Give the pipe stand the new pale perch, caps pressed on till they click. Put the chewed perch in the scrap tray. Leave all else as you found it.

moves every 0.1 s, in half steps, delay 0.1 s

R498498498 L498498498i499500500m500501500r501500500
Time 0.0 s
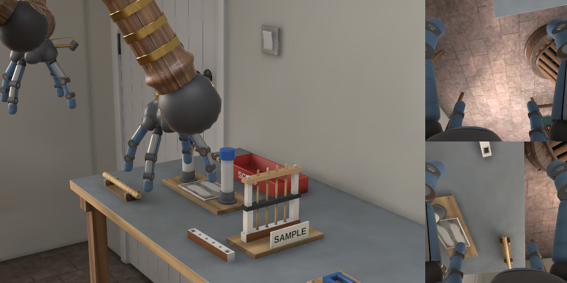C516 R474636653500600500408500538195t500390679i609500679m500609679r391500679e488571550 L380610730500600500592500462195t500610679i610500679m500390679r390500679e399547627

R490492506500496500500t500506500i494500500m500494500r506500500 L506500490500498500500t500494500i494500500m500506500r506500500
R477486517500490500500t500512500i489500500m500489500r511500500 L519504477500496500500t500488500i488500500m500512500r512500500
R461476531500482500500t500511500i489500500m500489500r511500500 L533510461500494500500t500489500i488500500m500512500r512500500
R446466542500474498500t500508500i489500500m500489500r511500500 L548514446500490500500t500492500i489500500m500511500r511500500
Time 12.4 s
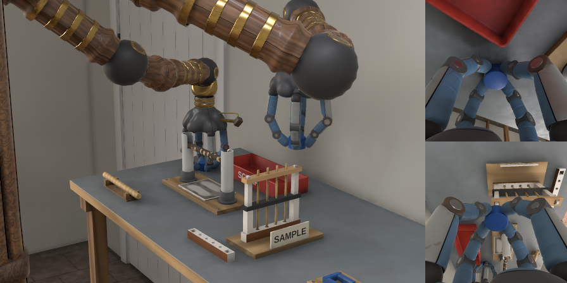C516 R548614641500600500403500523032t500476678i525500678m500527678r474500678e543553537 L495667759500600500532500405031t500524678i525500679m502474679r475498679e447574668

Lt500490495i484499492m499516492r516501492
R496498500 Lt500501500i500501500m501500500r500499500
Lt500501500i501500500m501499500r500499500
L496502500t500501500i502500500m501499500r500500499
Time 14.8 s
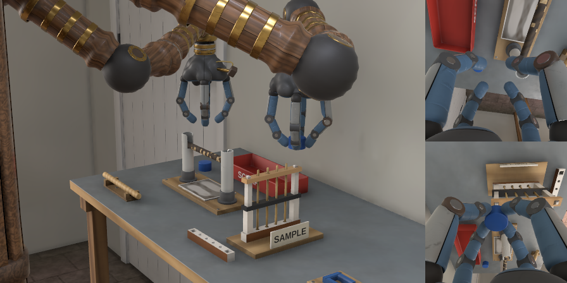C516 R548614641500600500403500523032t500476678i525500678m500527678r474500678e543553537 L496624728500600501493501400050t500535679i534500679m500466679r465500679e449573633

L500504400498518502500e499476410
L499510412498516502500e491486426
L498520442498512502500e485502459
L497528474498508502500
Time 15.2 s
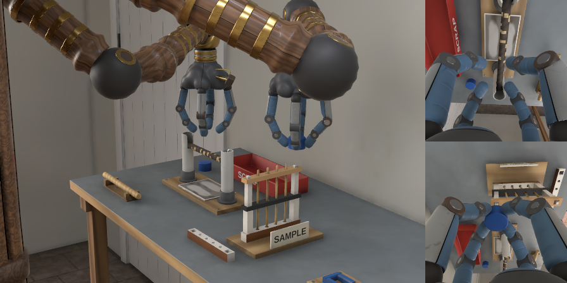C516 R548614640500600500403500523032t500476678i525500678m500527678r474500678e543553537 L496626708500600501480501402050t500535679i534500679m500466679r465500679e446572616

L496520492498504500500
L498506498
L498500498
hold
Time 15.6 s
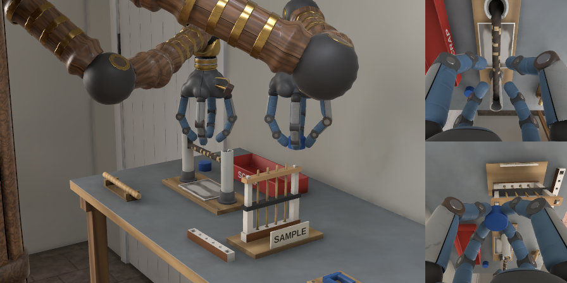C516 R548614641500600500403500523032t500476678i525500678m500527678r474500678e543553537 L496629706500600500478500403050t500535679i534500679m500466679r465500679e444573616

hold
hold
L496512502
L496528502500502500500
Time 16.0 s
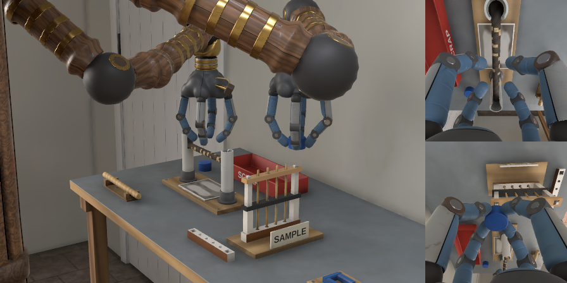C516 R548614641500600500403500523032t500476678i525500678m500527678r474500678e543553537 L496630706500600500478500403050t500535679i534500679m500466679r465500679e444573616

L496534500
L496534500
L496530498
L496524498
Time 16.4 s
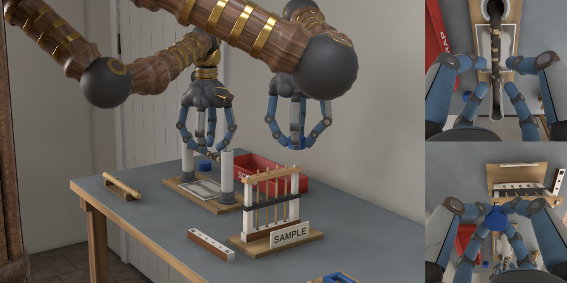C516 R548614641500600500403500523032t500476678i525500678m500527678r474500678e543553537 L496637706500600500477500403050t500535679i534500679m500466679r465500679e442576617

L498514500
hold
hold
hold
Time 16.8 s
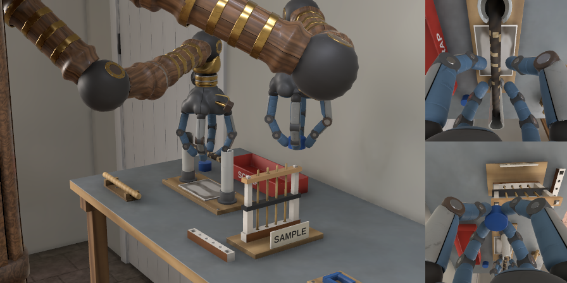C516 R548614641500600500403500523032t500476678i525500678m500527678r474500678e543553537 L496640706500600500477500403050t500535679i534500679m500466679r465500679e441577617

hold
hold
hold
L498496498
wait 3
Lt500494500i495500500m500505500r505500500
hold
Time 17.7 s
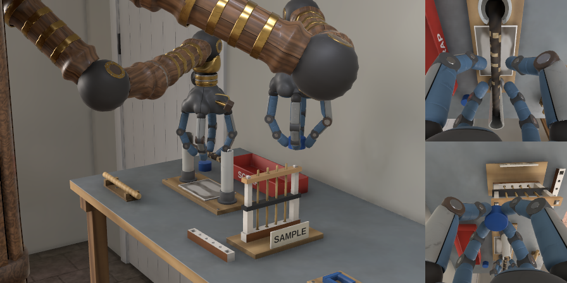C516 R548614641500600500403500523032t500476678i525500678m500527678r474500678e543553537 L496640705500600500477500403047t500534679i533500679m500467679r466500679e441577617

Lt500494500i495500500m500505500r506500500
Lt500494500i495500500m500505500r506500500
Lt500494500i495500500m500505500r506500500
Lt500494500i495500500m500505500r506500500
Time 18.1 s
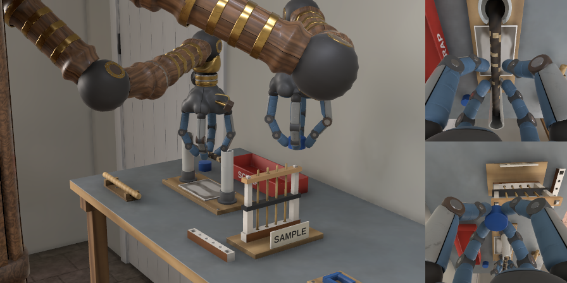C516 R548614641500600500403500523032t500476678i525500678m500527678r474500678e543553537 L496640705500600500477500403032t500525679i527500679m500473679r473500679e441577617

Lt500494500i495500500m500505500r506500500
Lt500494500i494500500m500505500r506500500
Lt500498499i498500499m500501499r502500499
Rt499526484i462499473 Lt500496497i494501497m500506497r506500497
